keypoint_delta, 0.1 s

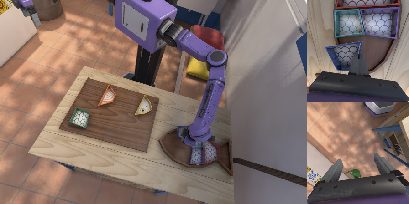R -575 657 864, 0 100 0, 77 0 -63, 94. L 321 793 261, 5 99 13, -34 14 -93, 3. Base. Camera 879, 16 85 51, 98 -19 0

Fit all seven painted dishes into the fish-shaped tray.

R500500500 L509510499502500504501501494 B500500500
